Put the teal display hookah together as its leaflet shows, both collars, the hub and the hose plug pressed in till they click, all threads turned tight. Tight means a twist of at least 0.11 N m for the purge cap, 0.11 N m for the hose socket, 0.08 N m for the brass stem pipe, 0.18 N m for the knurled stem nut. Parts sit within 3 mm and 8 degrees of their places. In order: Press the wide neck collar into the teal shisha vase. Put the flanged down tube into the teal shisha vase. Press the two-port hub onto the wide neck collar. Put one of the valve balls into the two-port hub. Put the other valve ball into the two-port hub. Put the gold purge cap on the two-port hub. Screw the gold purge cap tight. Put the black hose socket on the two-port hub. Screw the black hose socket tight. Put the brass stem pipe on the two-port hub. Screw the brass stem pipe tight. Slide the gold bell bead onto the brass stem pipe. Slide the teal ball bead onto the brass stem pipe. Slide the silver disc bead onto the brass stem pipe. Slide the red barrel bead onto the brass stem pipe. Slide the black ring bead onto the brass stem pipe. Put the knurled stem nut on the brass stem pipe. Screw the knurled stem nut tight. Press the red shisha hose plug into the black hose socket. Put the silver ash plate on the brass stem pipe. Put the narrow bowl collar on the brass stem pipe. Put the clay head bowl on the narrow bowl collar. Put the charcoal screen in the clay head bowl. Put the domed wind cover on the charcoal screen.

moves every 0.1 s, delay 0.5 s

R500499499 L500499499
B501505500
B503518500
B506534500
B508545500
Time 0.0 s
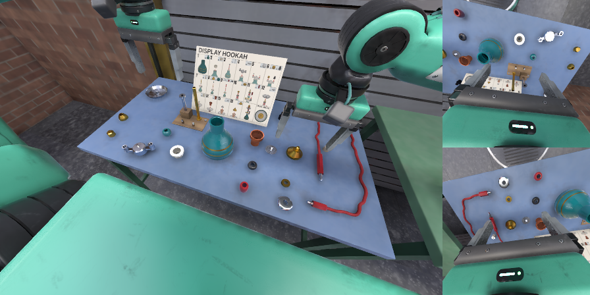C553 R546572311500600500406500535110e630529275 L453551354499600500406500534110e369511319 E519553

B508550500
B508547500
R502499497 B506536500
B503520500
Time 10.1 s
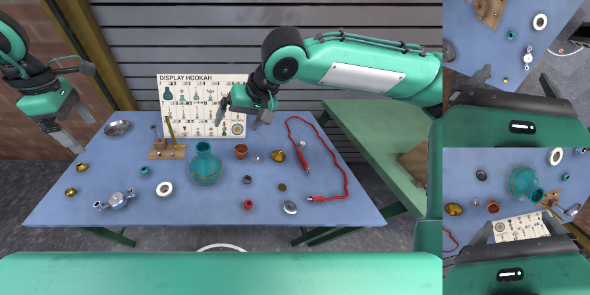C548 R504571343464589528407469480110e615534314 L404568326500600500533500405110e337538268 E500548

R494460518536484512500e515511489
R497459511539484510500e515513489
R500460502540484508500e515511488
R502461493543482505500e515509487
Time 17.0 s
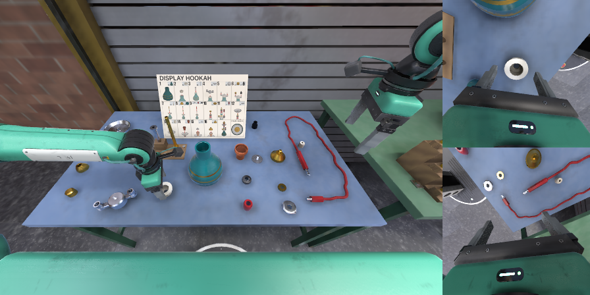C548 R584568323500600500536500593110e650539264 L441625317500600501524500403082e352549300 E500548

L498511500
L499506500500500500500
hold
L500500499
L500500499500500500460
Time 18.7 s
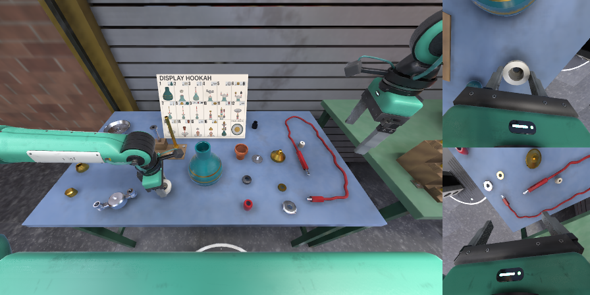C548 R584568323500600500536500593110e650538264 L441622318500600500524500403056e353546300 E500548

L525458517e525477517
L532465521e531479522
L537481525e537486527
L539495526
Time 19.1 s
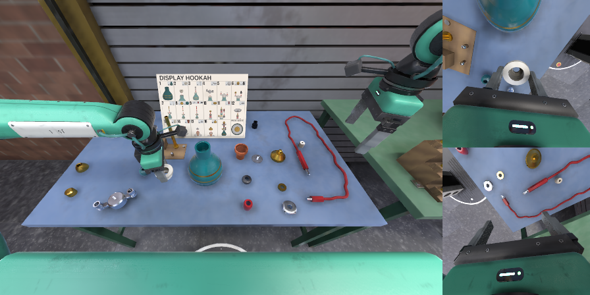C548 R584568323500600500536500593110e650538264 L448601323500600500524500403056e359535305 E500548

L531505521
L520508514
L509506506
hold
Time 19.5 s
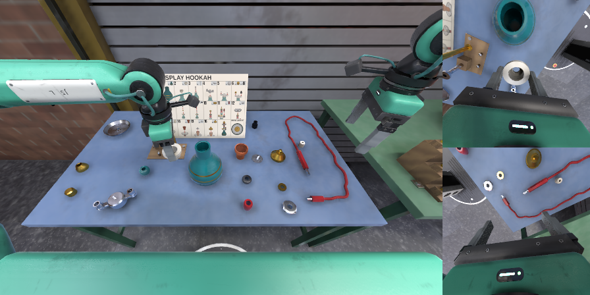C548 R584568323500600500536500593110e650538264 L460585331500600500524500403056e372526313 E500548

hold
hold
hold
hold
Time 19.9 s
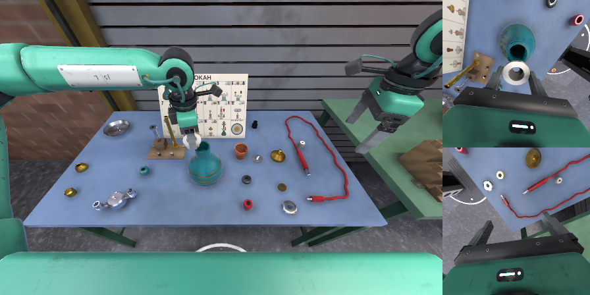C548 R584568323500600500536500593110e650538263 L472587339499600500524500403056e381526320 E500548

hold
hold
L499500499
hold
hold
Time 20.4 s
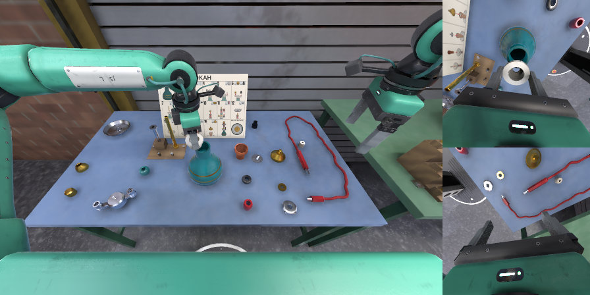C548 R584568323500600500536500593110e650538263 L472587339500600500524500403056e381526320 E500548

hold
L505501500500500499500
L511502502
L513502503500500499500
L511502502
L506504501
L501507499500500499500
L499509499
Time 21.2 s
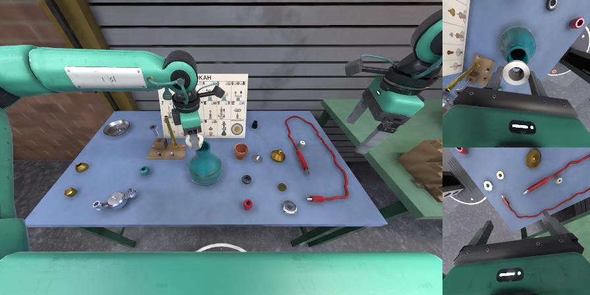C548 R584568323500600500536500593110e650538263 L474588339500600500524500403056e383527322 E500548

L498510499
L499510499
L499508499
L499507499
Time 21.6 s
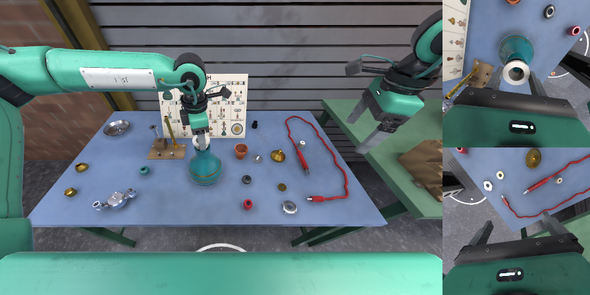C548 R584568323500600500536500593110e650538263 L478590340501600500524500403056e386528323 E500548

L499507499
L499508499
L499510499e501501501
L499511499e501501501
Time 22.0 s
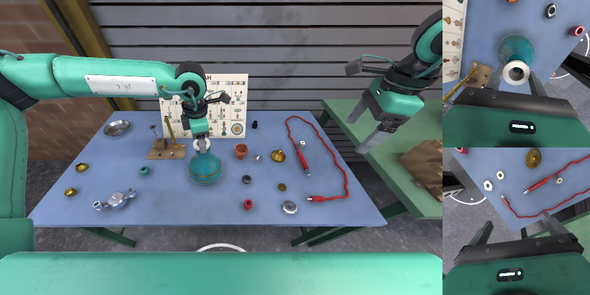C548 R584568323500600500536500593110e650538263 L477594340501600500524499403056e386530324 E500548

Le501504502
L498507499
L498505499
hold
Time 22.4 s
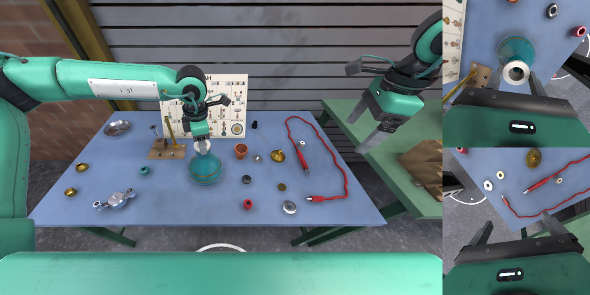C548 R584568323500600500536500593110e650538264 L478595340502600501524500403056e386530325 E500548

hold
L499499499500500500500
hold
hold
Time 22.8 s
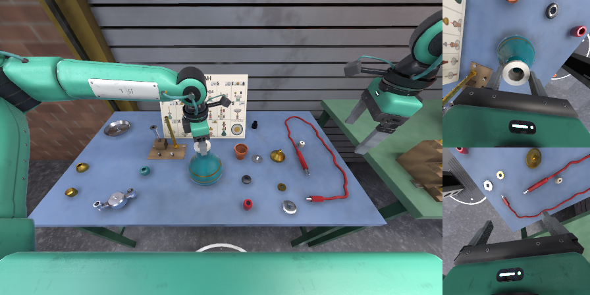C548 R584568323500600500536500593110e650539264 L478596340502600500524500403056e386530324 E500548

hold
L499499499500500500518
hold
hold
hold
